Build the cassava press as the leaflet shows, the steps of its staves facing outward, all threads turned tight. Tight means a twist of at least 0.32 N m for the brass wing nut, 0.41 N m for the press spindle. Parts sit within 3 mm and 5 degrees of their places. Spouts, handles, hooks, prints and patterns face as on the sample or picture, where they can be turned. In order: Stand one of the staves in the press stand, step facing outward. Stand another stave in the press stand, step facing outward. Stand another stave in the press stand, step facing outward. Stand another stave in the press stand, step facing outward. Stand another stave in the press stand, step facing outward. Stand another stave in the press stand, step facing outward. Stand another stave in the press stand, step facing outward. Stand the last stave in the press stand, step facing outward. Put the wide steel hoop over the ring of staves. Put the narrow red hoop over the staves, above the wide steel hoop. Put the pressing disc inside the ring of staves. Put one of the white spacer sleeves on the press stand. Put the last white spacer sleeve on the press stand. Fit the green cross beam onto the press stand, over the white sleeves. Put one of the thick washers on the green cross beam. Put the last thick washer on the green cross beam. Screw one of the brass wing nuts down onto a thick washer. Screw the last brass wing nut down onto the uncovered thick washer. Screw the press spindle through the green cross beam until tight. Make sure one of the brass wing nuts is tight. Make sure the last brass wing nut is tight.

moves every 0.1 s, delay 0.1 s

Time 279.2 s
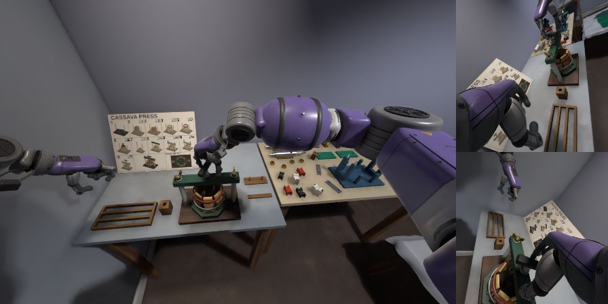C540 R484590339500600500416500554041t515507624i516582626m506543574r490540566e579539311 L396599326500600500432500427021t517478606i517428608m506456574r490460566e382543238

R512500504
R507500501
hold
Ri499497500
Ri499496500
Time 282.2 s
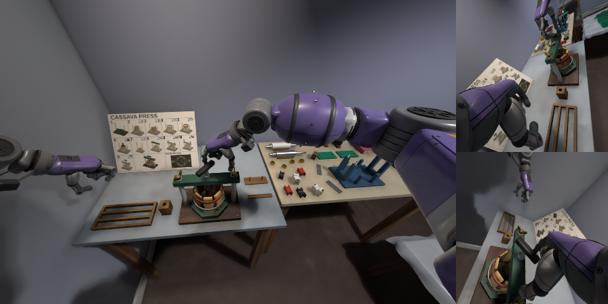C540 R494591340500600500405499532049t515507624i515598624m506543574r490540566e587538307 L396599326500600500432500427021t517478606i517428608m506456574r490460566e382542237

R502501472500496500500i499489502
R488501475499495500500i501488502
R476501481499494499500i503491501e483499510
R471501496500494499500i503497500
R473502512500494500500i503503500
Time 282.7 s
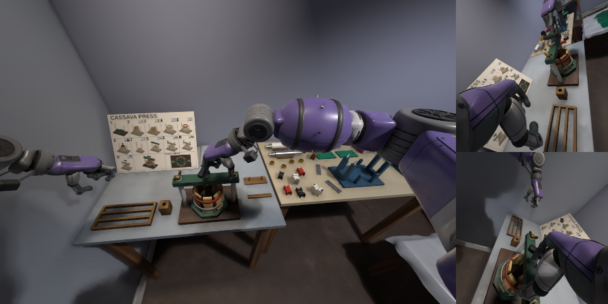C540 R488591332500600500403500525039t515507624i515578625m506543574r490540566e583539309 L395599326500600500432500427021t517478606i517428608m506456574r490460566e382542238

R483503523499495500500i502507500
R496502529500496500500i500510500
R510500527501496500500i498511500
R522501521500496500500i498508500
R528501508500496500500
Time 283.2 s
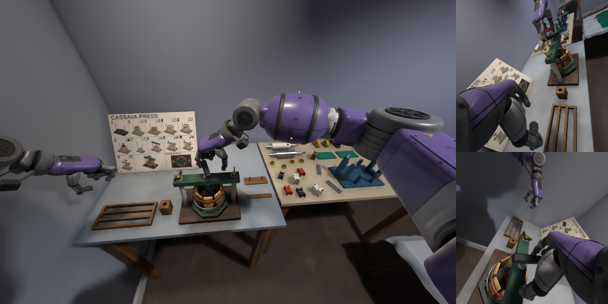C540 R488592343500600500401500516046t515507624i517592625m506543574r490540566e579540311 L396599326500600500432500427021t517478606i517428608m506456574r490460566e382542238

R527501494500496500500i498497500
R519502482500496499500i497493500
R507501473500496499500i499490500e513496493
R493501473500495500500i501489501
R481501478499494500500i503492501
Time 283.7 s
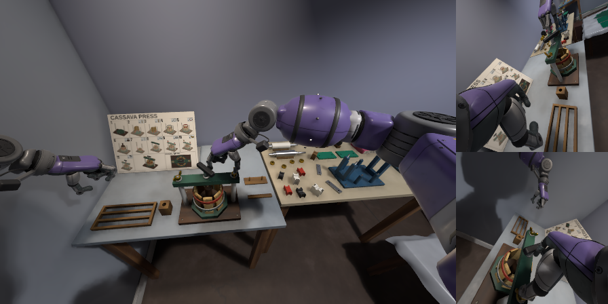C540 R494592336499600501400499509042t515507624i513585625m506543574r490540566e586539307 L395599326500600500432500427021t517478606i517428608m506456574r490460566e381542237

R473502491499494499500i503498501
R471502505499495499500i503503500
R478502513500496500500i502507500
R487502516500497500500t500501500i500504500
R493501515t500505500i498502500
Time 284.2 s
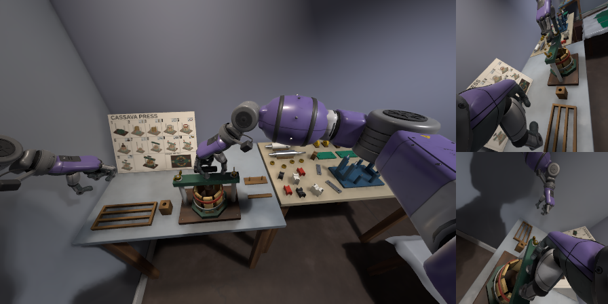C540 R484593338500600499400500501039t515507624i518579625m506543574r490540566e576541312 L396599326500600500432500427021t517478606i517428608m506456574r490460566e382542238

R494500511t500505500
R494500508t500503500i498497500
R494501507501502500500t500508500i499490499m500500498r500500498
R495501504501507500500t500502500i498501500m500500501r500500501
R496500501500513500500i498505500m500500501r500500501e502494500
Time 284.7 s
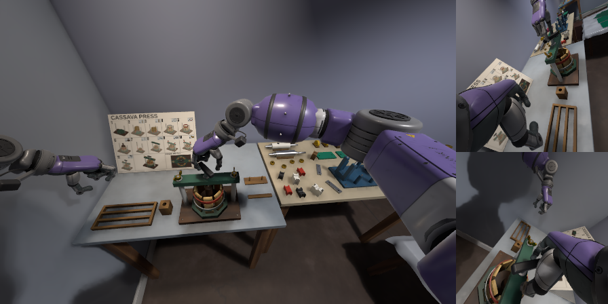C540 R481593341500600500400500505029t515515624i516575625m506543573r490540565e573542313 L396599326500600500432500427021t517478606i517428608m506456574r490460566e382542238

R497500497500518500500i498508500e505492500
R497500493500522500500i500503500
R498501494500530500500t500499500i501500500e504505498
R499500497500539500500e499510499
R499500500500540500500i500499500
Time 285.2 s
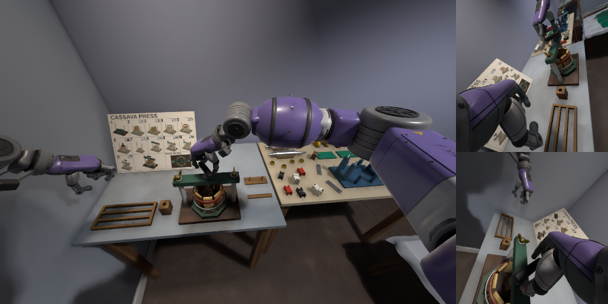C540 R480593339500600500410500544034t515513624i515581625m506543574r490540566e575540313 L396599326500600500432500427021t517478606i517428608m506456574r490460566e382542237

R499500500500532500500
R499500500500521500500t502500500
hold
R500500500500502500500
R500500500t503501500
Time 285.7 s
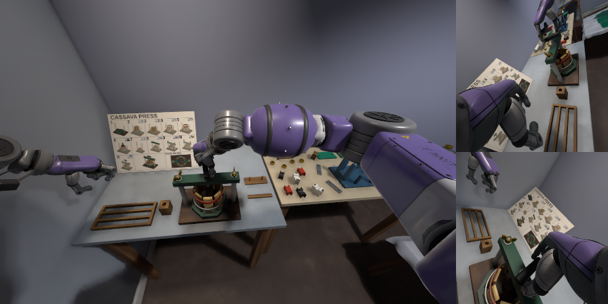C540 R480593339500600500435500576035t514512624i515581625m506543574r490540566e571543313 L396599326500600500432500427021t517478606i517428608m506456574r490460566e382542237

hold
R500500500500505500500
R500500500500513500500t503501500i500499500
R499500500500524500500
R499500500500535500500e473503506
R499500500500536500500
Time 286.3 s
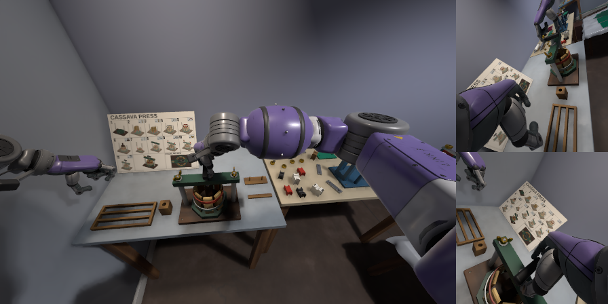C540 R480593339500600500450500587035t515512624i515581625m506543574r490540566e568544314 L396599326500600500432500427021t517478606i517428608m506456574r490460566e381542237

R499500500500528500500
R499500500500516499500
R499500500500506499500
R499500500500502500500
Rt503502501
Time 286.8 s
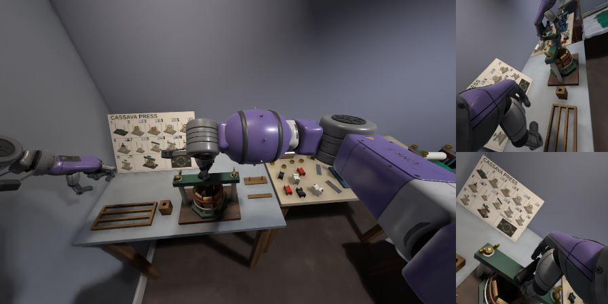C540 R480593339500600500490500599034t515512624i515580625m506543574r490540566e558546316 L396599326500600500432500427021t517478606i517428608m506456574r490460566e382542238

hold
hold
R500500500500505500500t503502500
R500500500500512500500
R499501501500524500500
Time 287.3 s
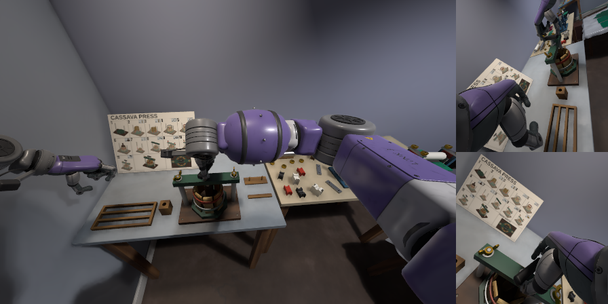C540 R480593339499600500496500600034t515513625i515580625m506543574r490540566e556546316 L396599326500600500432500427021t517478606i517428608m506456574r490460566e382542238

R499501501500536499500e466498503
R499501500500536499500t503502499i500501500e466488504
R499500501500529499500e474486503
R500500501500518500500
Rt503500500
